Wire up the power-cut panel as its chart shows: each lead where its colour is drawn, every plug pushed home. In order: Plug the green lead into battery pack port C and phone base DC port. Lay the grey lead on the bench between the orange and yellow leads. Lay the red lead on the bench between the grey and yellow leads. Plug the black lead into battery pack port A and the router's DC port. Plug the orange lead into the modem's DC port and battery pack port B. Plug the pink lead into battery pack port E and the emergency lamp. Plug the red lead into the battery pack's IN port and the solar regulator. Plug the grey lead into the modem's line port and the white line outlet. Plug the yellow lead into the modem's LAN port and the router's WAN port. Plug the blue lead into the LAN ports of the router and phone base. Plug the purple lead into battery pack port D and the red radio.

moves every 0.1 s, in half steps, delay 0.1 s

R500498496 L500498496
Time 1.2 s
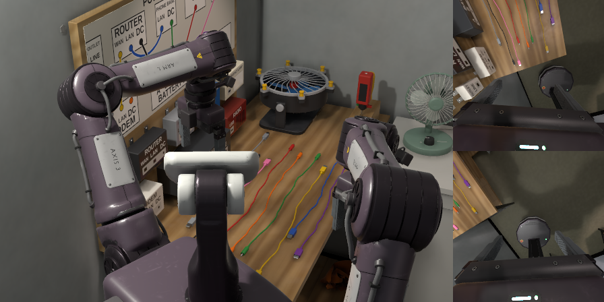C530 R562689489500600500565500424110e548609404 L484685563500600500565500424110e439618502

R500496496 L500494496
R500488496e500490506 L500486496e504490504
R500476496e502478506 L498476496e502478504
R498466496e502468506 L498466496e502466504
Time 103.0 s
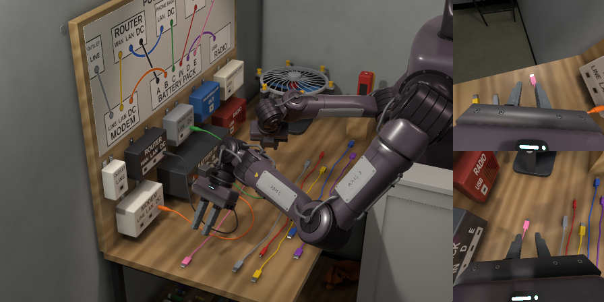C530 R530749682508582557599500486027e616705664 L479749573462582457426500567027e550702519

R501542546500534500500 L470540492500466500500
R501538541501530502500 L474538492500470500500
R502526532501522502500 L482526495501478502500
R502514519500514500500 L491514495501486502500
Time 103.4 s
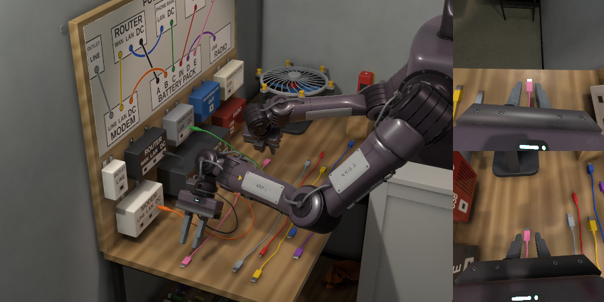C530 R530757691521582553593500464027e609702664 L473757572473582449412501548027e547701532

R503506507 L498506496
R503500501
L502498499
L502498499500500500500
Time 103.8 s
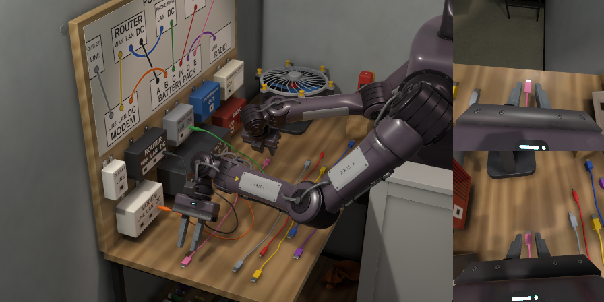C530 R530759693524582552591500458027e607701663 L472759571476582448410500543027e546700535

L502498499
R502502499 L501502497
R501520502 L500518496
R502536504500502500500 L502536495
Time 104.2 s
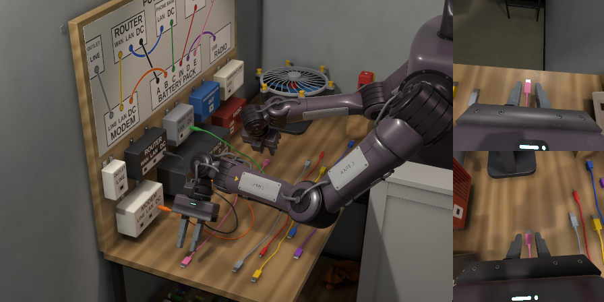C530 R530760694524582552591500458027e607701663 L471760571476582448410500543027e546700535

R502536504 L501538497502502499500
R502528499 L502530499
R503520497 L502520499
R503512497 L504512498
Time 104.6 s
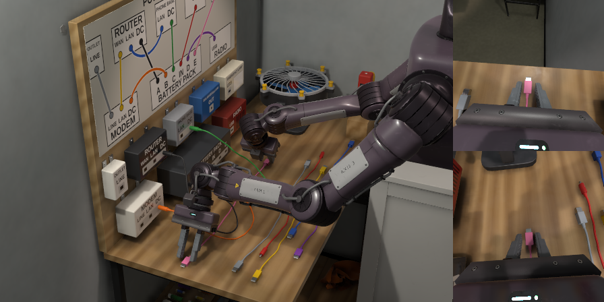C530 R530768694525582552590500457027e604700662 L471768571476582448410501543027e547701538

R502506499 L502504499501500502500
hold
hold
R502500499500500500473 L502500499500500500473
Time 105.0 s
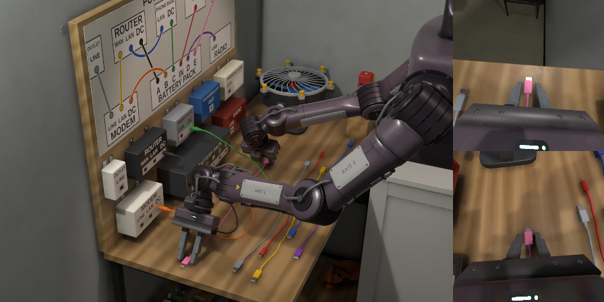C530 R530769694524582552590500457027e604700662 L471769571475582449410500543027e548701538

hold
hold
hold
hold
hold
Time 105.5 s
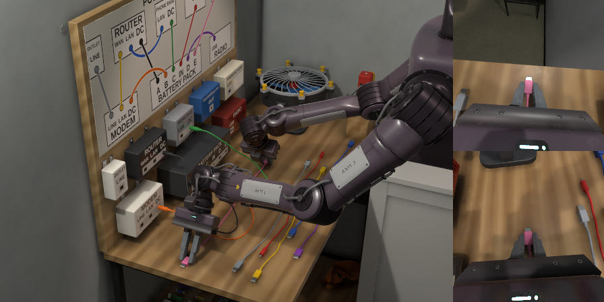C530 R530769694524582552590500457016e604700662 L471769571475582448410500543016e548701538

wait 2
R504490498 L502490499
R505478497 L505478497
R515462491500496500500 L519462493500504500500
R533452476500490500500 L539450489500510500500
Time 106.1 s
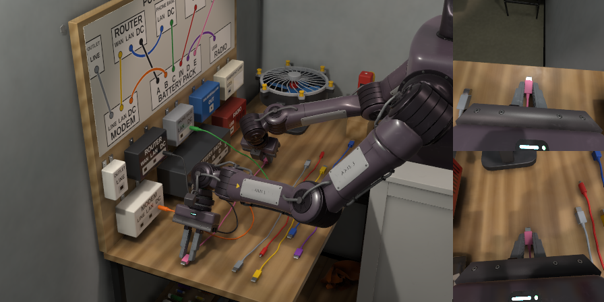C530 R530766694524582552591500458016e605700662 L472766571475582449410500544016e548701537

R553448462500486500500 L563446484500514500500
R566450452500482500500e573530501 L583450479498518501500
R572452447500478500500e577528495 L591452478498522501500
R572452447502478499500 L592454479499522498500e528502423
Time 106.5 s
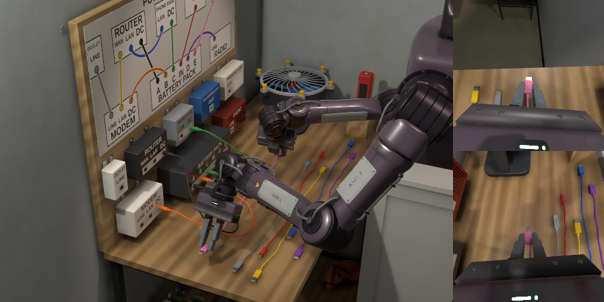C530 R542755685516582554595501470016e620706664 L486755567468582453416499555016e551704520

R563456451501478497500 L586458486499522498500e524500438
R551460459499476498500 L574462499497522499500e514494454
R525464477499472498500 L553472524498524501500
R497470497502468499500 L532482549500524500500
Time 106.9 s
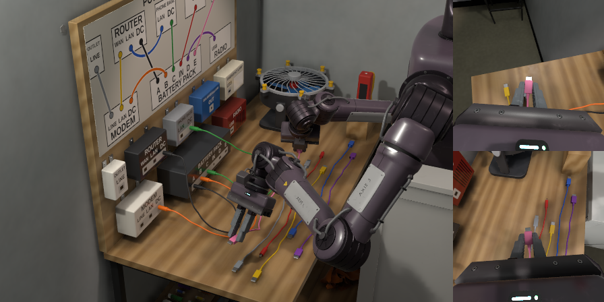C530 R554745675506582557599501488016e636711663 L504746566460582459428500569016e556703505

R476474511500464500500 L514490568499526498500
R466476516500464500500 L505494577499528498500
R466476516500464500500 L504494580500528500500
R466474516500462500500 L506494579503526501500
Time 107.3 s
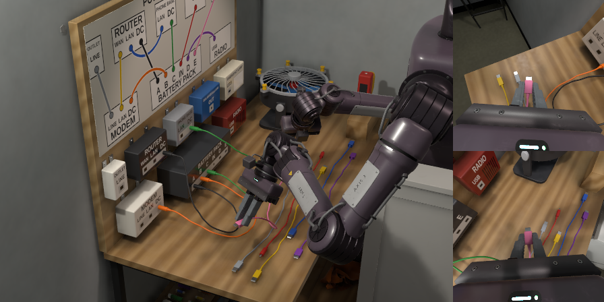C530 R549741677493582557599500512016e638710665 L507745579454582465441501581016e554703510

R465474514498462501500 L508494578503526501500
R465474514499462503500 L507494576502528499500
R465474514501462502500 L504494580500528500500
R465476514500464500500 L504494580500528500500
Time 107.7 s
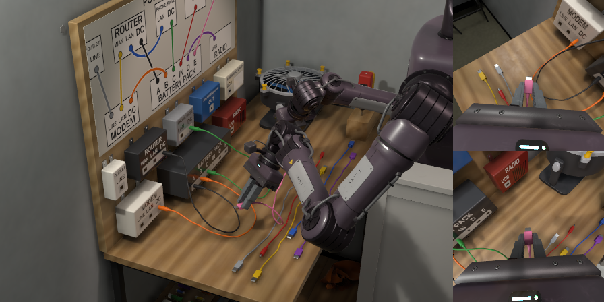C530 R541735680477582552592501540016e638710665 L507744596448582476458500591016e552704521

R465476514500464500500 L506494579502528499500
R467474513500462500500 L506494579503526501500
R466474512501462502500 L508494578501526502500
R466474512501464502500 L507494576500528500500
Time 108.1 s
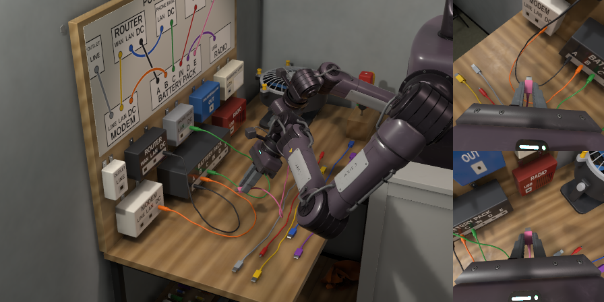C530 R532729684462582542574500567016e636711662 L508743617444582489480500598016e551704532

R467474511500466500500 L506496574502526499500
R471476509500468500500 L505494568502524499500
R478482506500476500500e461496487 L506496550502518499500
R486488504500484500500e471494498 L504496531502512499500
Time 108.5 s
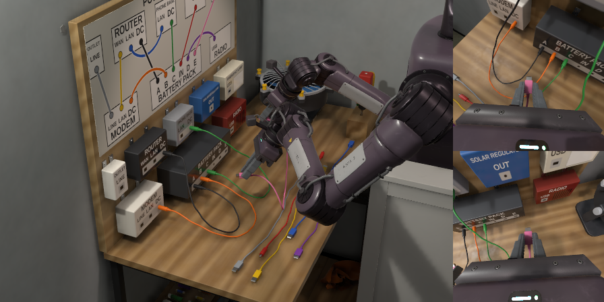C530 R526725687453582532557501582016e628713655 L509742631443582498497501600016e551702542

R494492501e485496500 L502496514501506502500
Re495498503
hold
R503498497 L502500495
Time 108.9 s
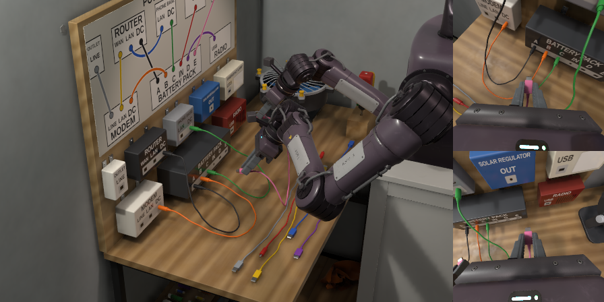C530 R523724688451582529551501586016e625712654 L510742636442582502503500600016e551702545

B500499499
B500491489
B500479472
B500468457
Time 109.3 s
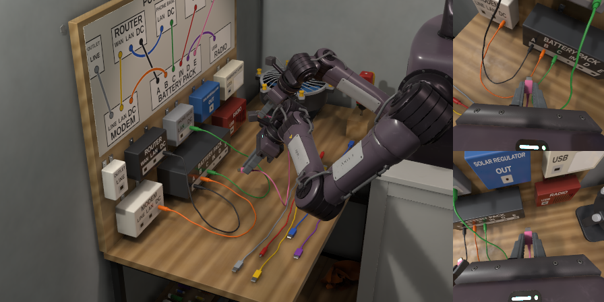C530 R527723691452582531553500585016e626712656 L511742640443582504505499600016e551702547

B500464453
B500470462
B500484479
hold
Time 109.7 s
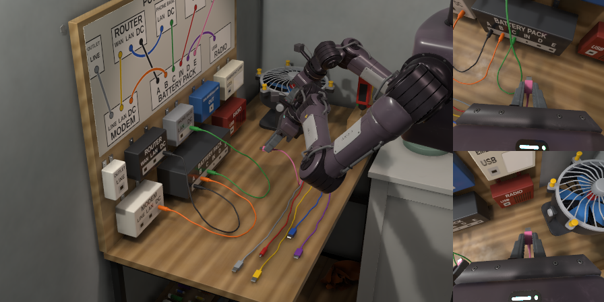C530 R550725719455582535563502577016e643712668 L529742670443582509518501598016e555702570

hold
hold
R504502507500500500500
hold
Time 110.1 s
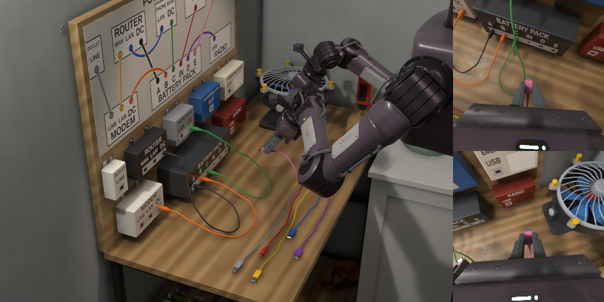C530 R548723715456582536563500578016e644712669 L527742666444582511518499598016e555702571

hold
hold
hold
hold
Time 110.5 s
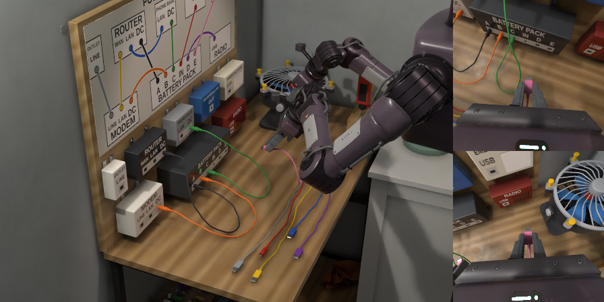C530 R549724718455582536563501578016e645712669 L528742668443582510518500598016e555702572

L501498497
hold
R500498500 L501500502
R491498501500498500500 L495504503500502500500
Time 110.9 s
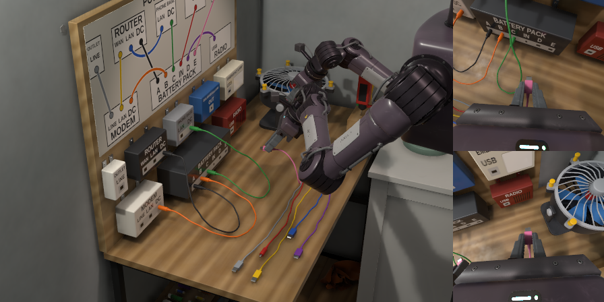C530 R549724717456582536563500578016e644712669 L528742668443582510518500598016e555702572

R475498502500494500500 L487508509500506500500
R452496508500490500500 L474516519500508500500
R436496511500488500500 L467524529502512499500
R425498514501486502500 L461528535502514499500
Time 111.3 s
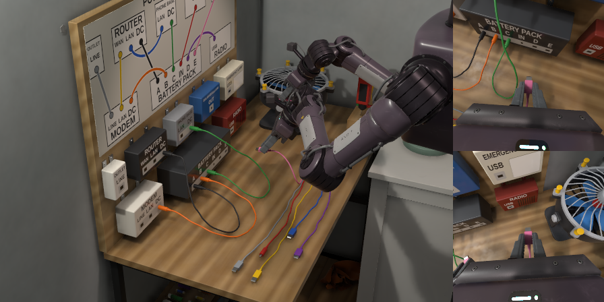C530 R541724719454582533559500581016e641710673 L524745672444582512522500597016e555701573

R420496512501486502500 L458530535501514502500
R421496514501486502500 L459528536501516502500
R421494511501484502500 L459528536502516499500
R426494511503484501500 L462528533502514499500
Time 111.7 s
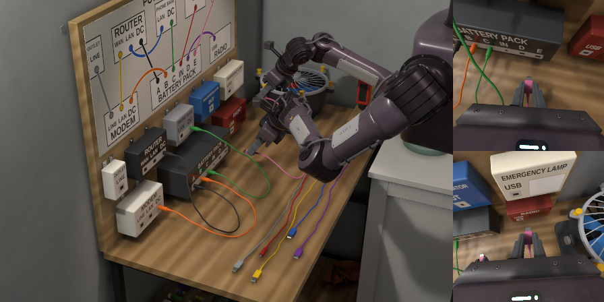C530 R526724722451582529551501586016e631701682 L515751679445582518532501595016e555698579

R432496509501486502500 L467524529501514502500
R451496506501492502500 L475516521501510502500
R471496503500494500500 L486508512502506499500
R489496498 L494502502
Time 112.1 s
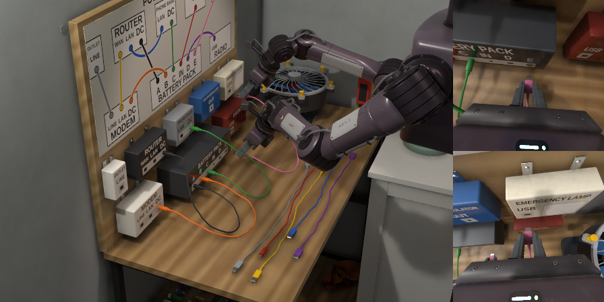C530 R510724725448582524543500590016e621693686 L507757687447582523541500591016e556694586

hold
R501496494
hold
hold
hold
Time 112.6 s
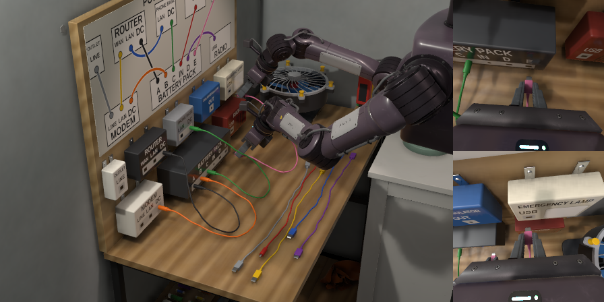C530 R509724725448582524542500591016e620691686 L507758687448582524542500591016e556694587

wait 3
R499496498 L496496498
R496496501 L493496500
R494494502 L493496500
R495494503502500499500 L492496498
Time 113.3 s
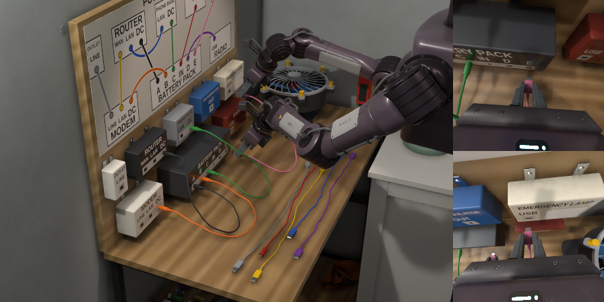C530 R509723726448582524542500591016e619691686 L506757687448582524542500591016e556693587

R495494503 L492494498
R495494503 L492494498499502498500
R494496502 L492496498
R492496503 L491496501500500500500
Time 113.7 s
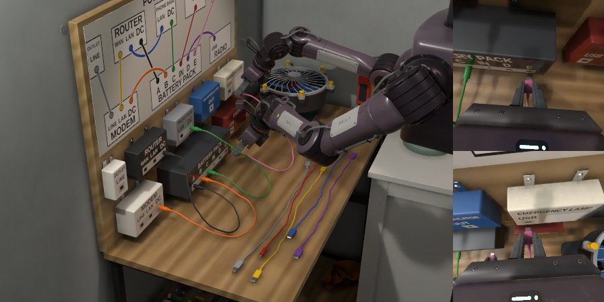C530 R507723727448582524542499591016e618689687 L504757688449582524542500591016e556692589

R492496503500502500500 L491496501
R494496502 L493496500
R493496500 L493498500
R493496500 L493498500
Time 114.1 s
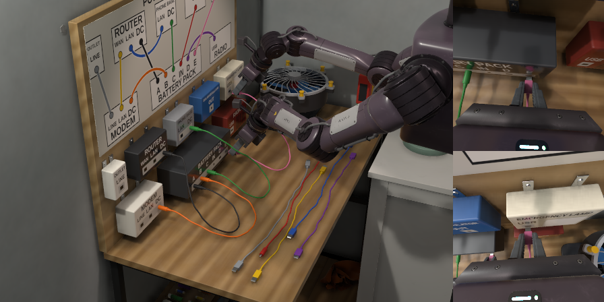C530 R505723728449582524542500591016e616687687 L502757689449582524542500591016e556691590

R493496500 L491496501501500502500
R489496502501500502500 L487496502502500503500
R488496503502500503500 L486496504502500503500
R485494503 L484496505
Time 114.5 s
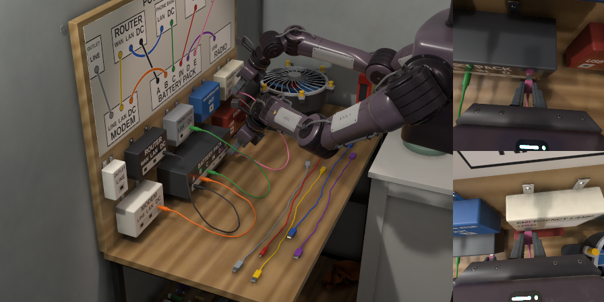C530 R504723729449583524542499591016e614685687 L501757689448582523542501591016e556689592

R483494504 L483496507
R482494505 L481496508
R483494504502500506500 L483496507
hold
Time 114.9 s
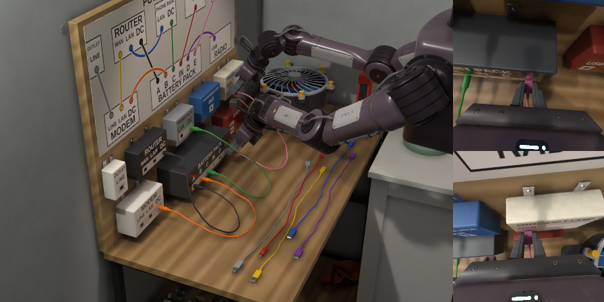C530 R503723729449583524542499591016e612683687 L499757690448582523542501591016e556687595

L489496502505500504500
R489494502
hold
hold
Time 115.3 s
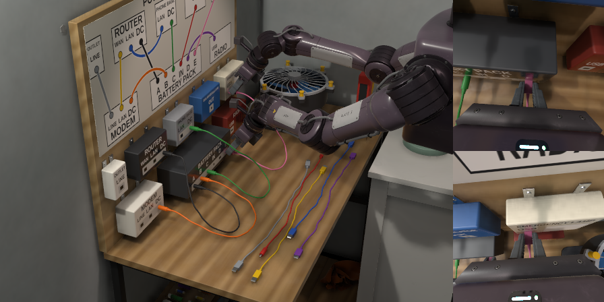C530 R502723730449582524542499591016e612683687 L499757690448582524542501591016e556688594

R496494498 L496496501
R504494495502500503510 L502496496502500503510
hold
R503494493 L502496496
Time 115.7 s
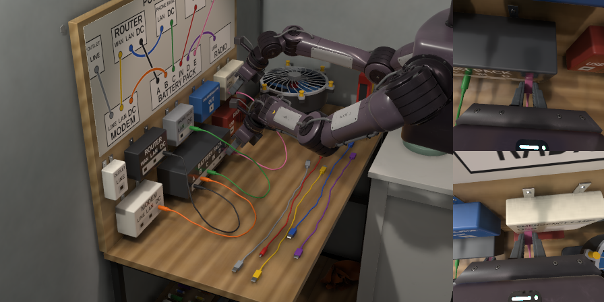C530 R502723730448582525542499591016e613684687 L499757690447582524542501591016e556689592

hold
hold
L502496496
R505496497 L504496495
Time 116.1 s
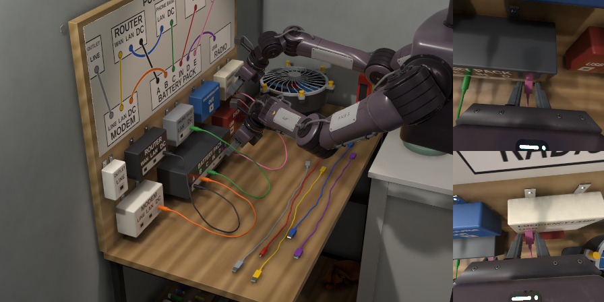C530 R502722729448582525542499591026e614685687 L499757690447581524542501591026e556689592

R508492494 L507492493
R515486490 L515484490
R525476483 L528472484
R534468480 L540462476
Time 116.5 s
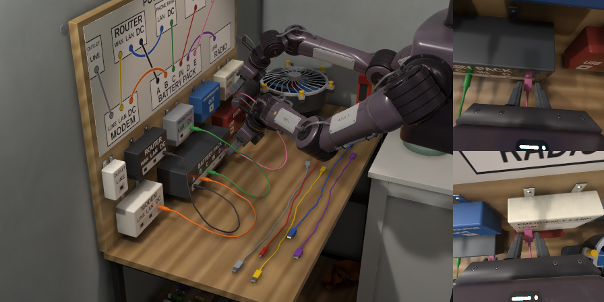C530 R504721729448581525542499591026e615686687 L500756689447581525542500591026e555691590

R541470478e516516499 L552456470e493520464
R543480479 L565454467
R546490479500502500500 L567454460500496500500
R548498478500506500496 L565460453499494498496
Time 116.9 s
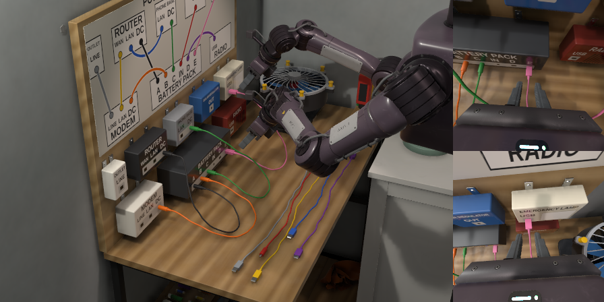C530 R511716725447581525542499591026e620692686 L510747684447581525543500591026e554697580

R551504476499514498500 L550474438499486498500
R554508476499522498500 L533490423500478500500
R557512477500528500500 L517504412500472500500
R562514478500534500500 L505510406500468500500
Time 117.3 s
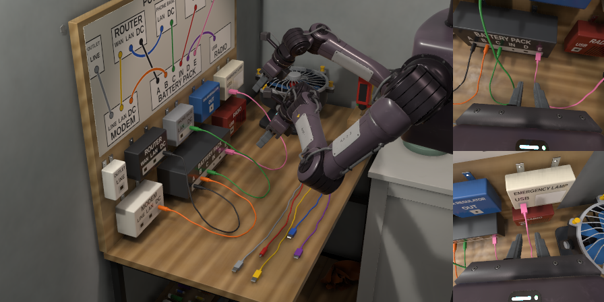C530 R524716720450581530551499586026e627700681 L523740671445581520533500594022e554702569

R564516477500536500500 L503514402500466500500
R562516478500536500500 L503514402499466498500
R562516478500536500500 L503514402499466498500
R565514479499534498500 L502514405500466500500
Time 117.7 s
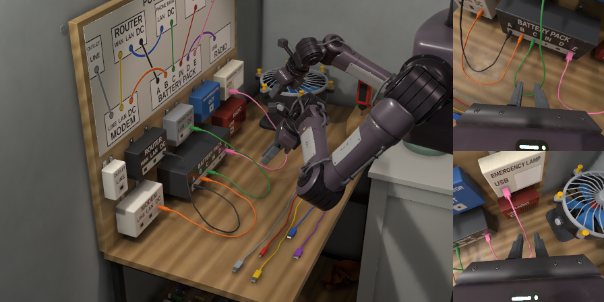C530 R535719716458581541569500572022e638707677 L524743653442581508513499599022e553704556

R565516479499534498500 L504514404498466501500
R564516477500536500500 L505514403498466501500
R564516477500536500500 L505514403500466500500
R565516479502536499500e529506497 L504514404500466500500e511500445
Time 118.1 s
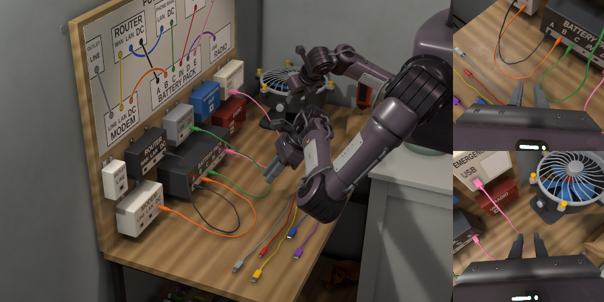C530 R551723711472582551588500548022e648710676 L525746629443581491484500599022e551703544

R564516477501536497500e526506495 L505514406499466498500e515500447
R564514477499534498500e527504494 L507514405499466498500e511494447
R562514478500532500500e528504496 L507512409500468500500e509490448
R556514480500530500500 L506510419498472501500e512492453
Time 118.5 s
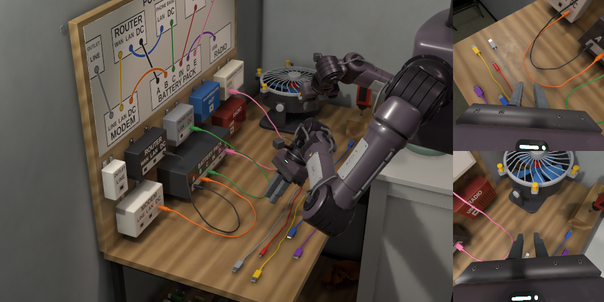C530 R565727706487582556597500523022e656711675 L526749608448582477460500591022e554702531

R542510484500524500500 L505508439498478501500e511494469
R528506491500516500500 L504504462500486500500
R514504496 L502502482500494500500
hold
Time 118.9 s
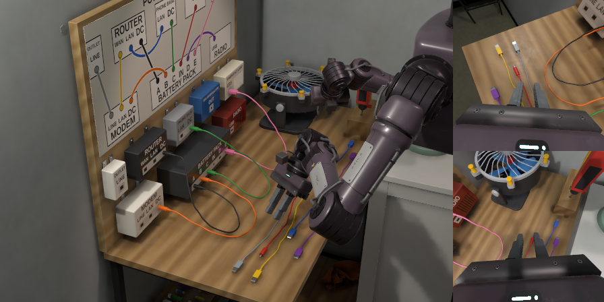C530 R574729703497582558600500505022e660711674 L527751595452582469445500583022e556700522

hold
R502498499
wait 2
R503498501
hold
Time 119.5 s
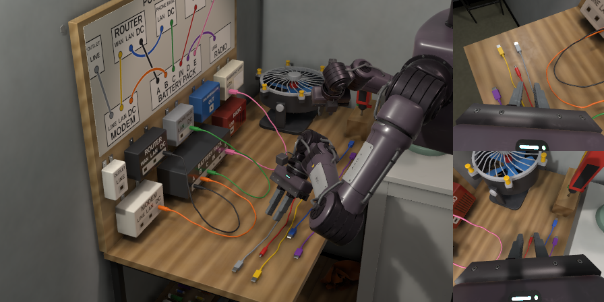C530 R575730703498582558600500504022e661711674 L527752594452582468444500583022e556700522

hold
hold
R503494501 L502494499
R503482501e496482501 L502480499e501484504
R502466499e496464501 L502464499e501466504
